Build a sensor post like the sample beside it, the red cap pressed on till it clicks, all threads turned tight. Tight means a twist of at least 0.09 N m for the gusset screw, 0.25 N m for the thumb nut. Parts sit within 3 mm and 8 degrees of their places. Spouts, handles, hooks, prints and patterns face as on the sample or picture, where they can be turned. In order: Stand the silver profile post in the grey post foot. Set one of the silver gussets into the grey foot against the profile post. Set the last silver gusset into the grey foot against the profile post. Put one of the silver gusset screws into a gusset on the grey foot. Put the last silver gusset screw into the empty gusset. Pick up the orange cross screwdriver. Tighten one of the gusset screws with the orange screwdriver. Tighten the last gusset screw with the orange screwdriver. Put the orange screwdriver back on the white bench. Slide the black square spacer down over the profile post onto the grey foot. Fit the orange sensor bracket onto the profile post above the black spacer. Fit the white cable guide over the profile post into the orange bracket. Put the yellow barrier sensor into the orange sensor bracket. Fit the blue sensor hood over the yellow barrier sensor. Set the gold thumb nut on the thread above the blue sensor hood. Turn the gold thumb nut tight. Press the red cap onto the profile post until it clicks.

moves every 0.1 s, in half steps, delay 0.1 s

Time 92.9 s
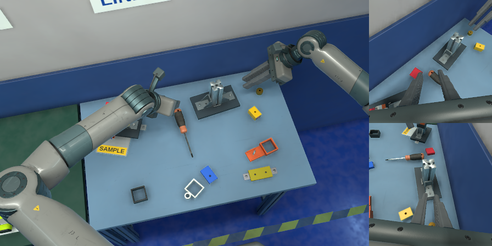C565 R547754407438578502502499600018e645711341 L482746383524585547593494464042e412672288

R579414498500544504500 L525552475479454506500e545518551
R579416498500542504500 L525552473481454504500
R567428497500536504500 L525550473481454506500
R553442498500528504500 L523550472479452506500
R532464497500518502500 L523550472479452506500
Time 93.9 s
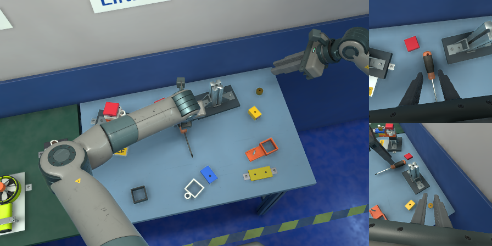C565 R567734407441576525539500592018e667705334 L491766374494596527596499526042e430681305

hold
hold
hold
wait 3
R496498498
hold
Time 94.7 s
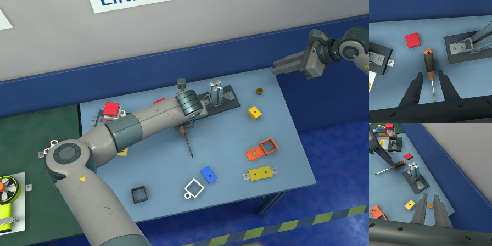C565 R567734407441576525539500592018e667705334 L491768374492597525595500530042e431682306

hold
hold
hold
L500514498
L500532498
L500544498e512522503
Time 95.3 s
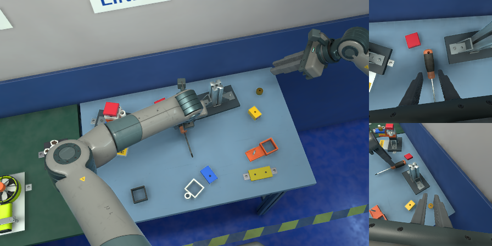C565 R566734407441576525539500592018e667705334 L491768374492597525595500530042e431682306

L498544498
L498542498
L498538498
L498528498
L500514498
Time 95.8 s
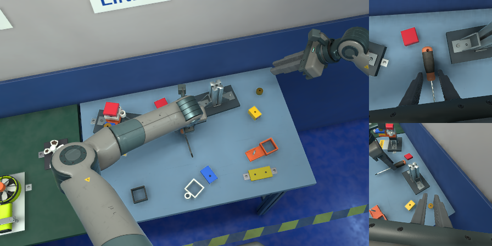C565 R566734407441576525539500592018e667705334 L491777374492597525595500530042e433687306

hold
hold
hold
L500498498500500500469
hold
hold
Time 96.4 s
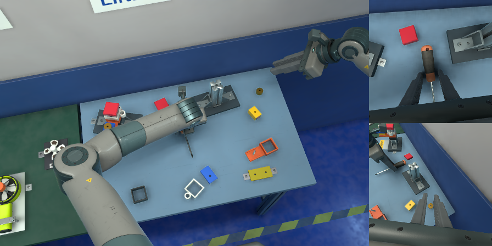C565 R566734407441576525539500592018e667705334 L491779374492597525595500530030e434688306

hold
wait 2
R491494493504494500528 L500488498502508496500
R481490488508484503500 L502478500507516493500
R466484480514474503500 L502462500511528489500
R455480473520464504500 L504452500514536485500
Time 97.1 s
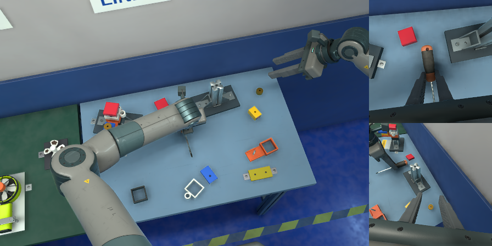C565 R565733406439575524535498594046e667705334 L491778374495596527597498526025e432687305

R447476468523458507500e477514506 L504444496516542484500
R445476468525456507500 L505440492516544482500
R445476466525456507500 L505440488518544482500
R445476466525456507500 L505440487518546480500e445472448
R447476466525456507500 L503440486518546482500
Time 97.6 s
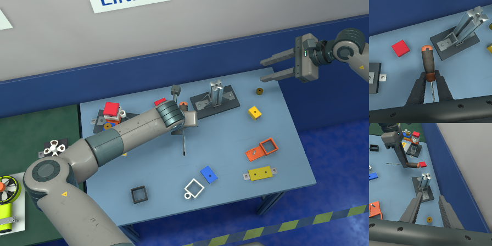C565 R555729401430570517507483598046e663707335 L492767373515592535599486496025e421683296

R447476466525456507500 L503440486518546482500
R447476466525454507500 L504440484516546482500
R447478466525454507500 L504440482516544482500
R448478464525454507500 L504438482518544482500
R448478464525456507500 L504438480518546482500
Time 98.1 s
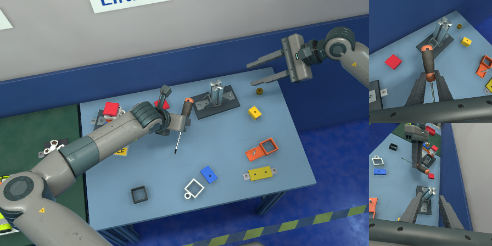C565 R544725394424564506478466592046e658708338 L493756371538585537590476464025e412678286

R450478464525456507500 L502438480518546480500
R450476464525456507500 L502438480518546480500
R450478464525454507500 L502438480518546482500
R450478464525454507500 L504438480518546482500
R452478465523454507500 L504438478518546482500
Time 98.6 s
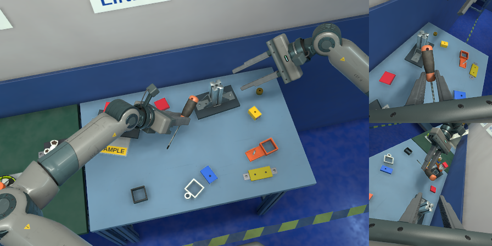C565 R534721388421561492454450573046e650708341 L493744367559574532571472435025e406677277

R452478465523456507500 L502436478518546482500
R453478465525456507500 L503436476518546482500
R454480463525456507500 L503438476518546482500
R453478465525456507500 L502448478516540484500
R453478465525456507500 L502458482511532487500
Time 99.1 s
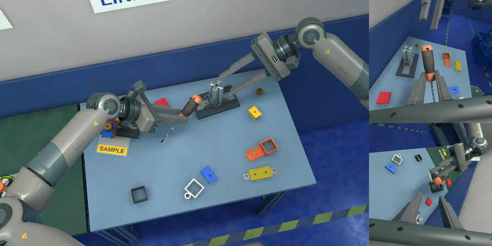C565 R524717381423560478438437547046e639707345 L493732363575563519544474414025e405681274

R453480465525454507500 L501472488507520491500
R453480465525454507500 L503484492
R455480465525454507500 L502492496502504498500
R455480465525456507500
R463482470521464506500
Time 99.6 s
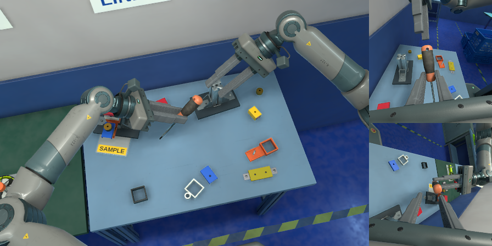C565 R514713374429561465432428514046e627703349 L493728361580558512532475409025e406683274

R472486477516470504500
R484490484510482503500
hold
hold
hold
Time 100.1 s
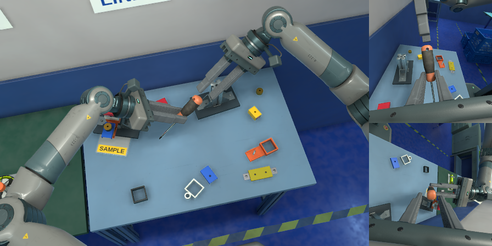C565 R509711371433563460433426496046e619700351 L493728361580558512532476408025e406683274

hold
hold
hold
R506498499 L504498498
hold
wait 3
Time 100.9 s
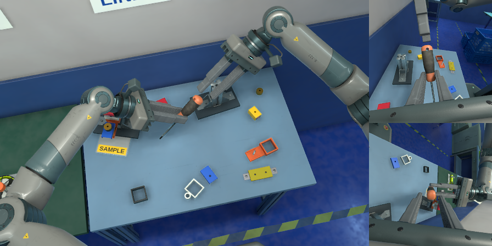C565 R509711371433563460433426496046e619700351 L493728361580558512532476409025e406683274

R487508491502500496500
R473518485503500494500
R462528476
R459534473
R459540471
R463540474
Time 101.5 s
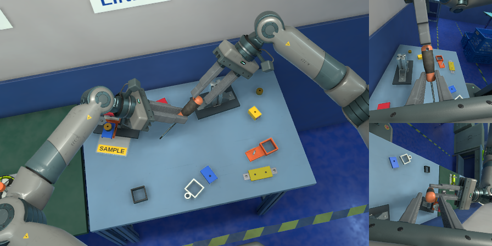C565 R504715368435565460431428496046e615701351 L493728361580558512532476409025e406683274

R472528479
hold
R497504494
hold
hold
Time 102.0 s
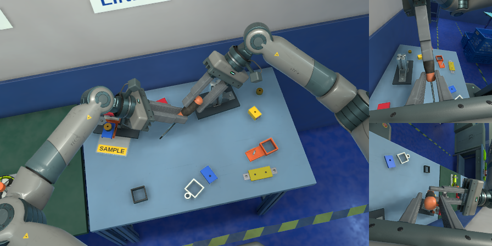C565 R499721365435565460431428496046e612704350 L493728361580558512532476408025e406683274

hold
R502498498500500500460
R502498498500500500460
R502498498500500500460
R502498498500500500490
R502498498500500500490
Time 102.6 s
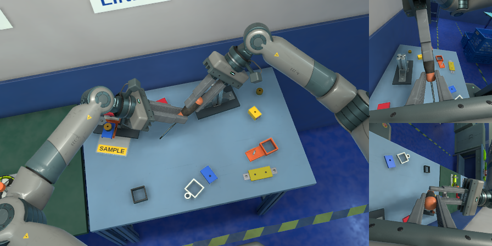C565 R499721365435565460431428496027e612704349 L493728361580558512532475409025e406683275

R502498498500500500490
hold
hold
hold
hold
L502498498500500500519
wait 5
L488486495500500500540
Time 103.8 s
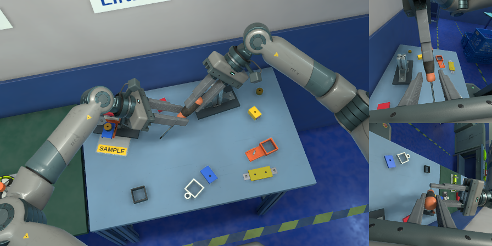C565 R499721365435565460431428496027e612704350 L493728362580558512532475409044e406683275

R504498500 L473476493500500500540
R505500509505500494500 L447460488502500502540
R508506521509500487500 L425454486502500502528e481470474
R510512537515500475500 L407466486506500505500
R513516552520500468500 L406490492508500505500
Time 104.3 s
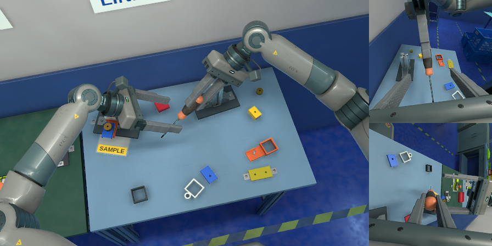C565 R499722367438569462428431494027e611702350 L484722360580559513532476408108e404680271

R515520562524500462500 L446532514509502507500
R519520568526500461500 L496564542509502509500
R521520571526500461500 L540586561509502509500
R521518571526500461500 L561594571509500509500
R521516571527500459500 L569594574511500509500
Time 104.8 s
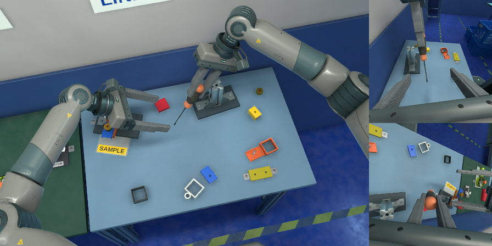C565 R502726380458587474413453484027e602689354 L479731366577562516532483407108e404682272

R519516568527500459500 L569596572511500509500
R519516564527500459500 L569596572511500509500
R520520560527502459500 L569596572511500507500e570548576
R521530549527502459500 L571596572509498507500
R518536534526496463500 L571594572509498509500
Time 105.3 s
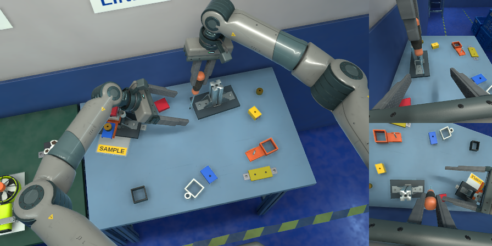C565 R505731393485598490404483479027e588676354 L492751381574564519532491406108e416692286

R514530520521468474500 L571596572509500509500
R509516507514442485500 L569594570511500509500
R506504501507446495500 L556588558
R504500498502466498500 L544580543508498505500
L526564523
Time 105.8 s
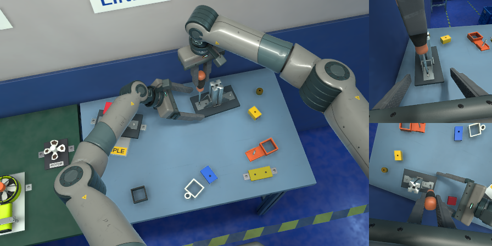C565 R507735397500600500411500455027e580673352 L504770395571566523532498405108e432701299

L513548509
L504528502
hold
L502502498500500502500
hold
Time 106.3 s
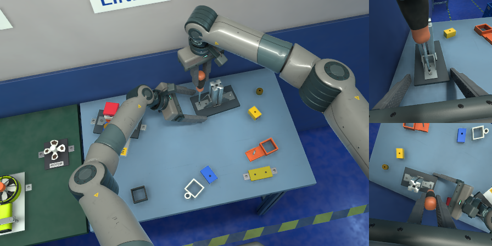C565 R507735397500600500412500452027e579672352 L506778397571567524533500406108e439707301

hold
hold
L502496498500500500480
hold
hold
hold
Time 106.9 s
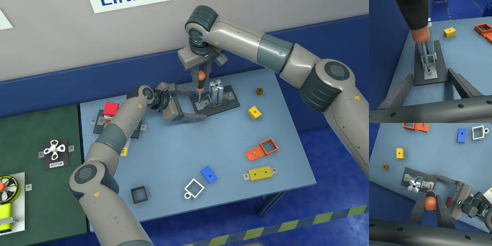C565 R507735397500600500412500452027e579672352 L506778397570567524533500406094e439707302

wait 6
R504500496
R506504497498500500500
R506510497
R506512499
R504514498
R504514498
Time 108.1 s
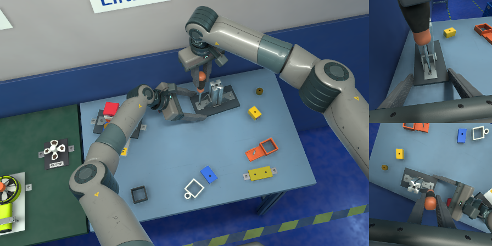C565 R507737397500600499412500452027e579673351 L506778397570567524533500405094e439707302

hold
L502494498
hold
hold
R502504496500546500500
R505504494500592500500e490516495
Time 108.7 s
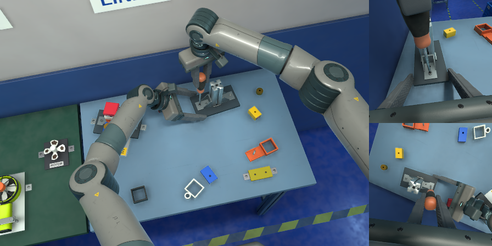C565 R507738397500600500412500452027e579674351 L506778397570567524533500406094e439707302

R503504494500628500500
R503504494500644500500
R503504494498650500500
R503504494500652500500
R503506494500652500500
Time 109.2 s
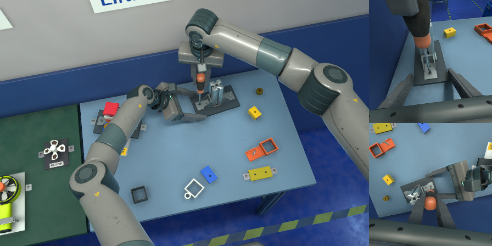C565 R507738397500600500404500527027e579676351 L506778397570567524533500405094e439706302

R502506496500652500500e485518492
R502506496498652500500
R502506496498652500500
R502506496500652500500
R502506496500652500500
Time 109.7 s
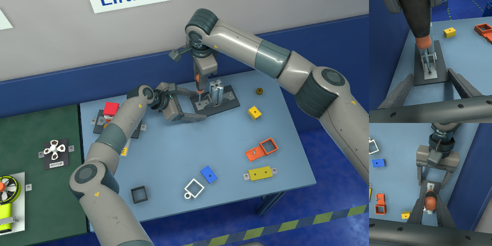C565 R507738397500600500474500596027e578678350 L506778397570567524533500406094e439707302

R502506496500652500500e483516492
R502506498498652500500
R502506498498652500500
R504506498498648500500e481518488
R504506496500622500500
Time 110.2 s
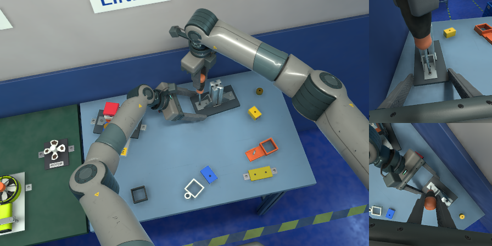C565 R506738397500600500569500572027e577681349 L506778397570567524533500406094e439707302

R504506496500592500500
R504506496500568500500
R504506496498556500500
R502506496498552500500
R502506496498556500500
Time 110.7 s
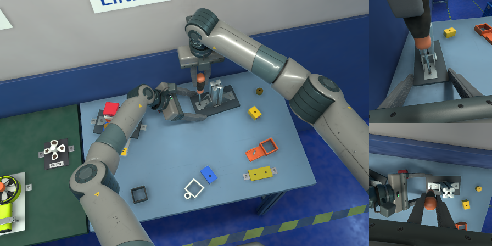C565 R506738397499600500599501515027e576683348 L507778397570567524533500405094e439706302

R502506496500582500500
R504506496500612500500
R504506496500634500500
R504506496498646500500e481518488
R504506496498650500500
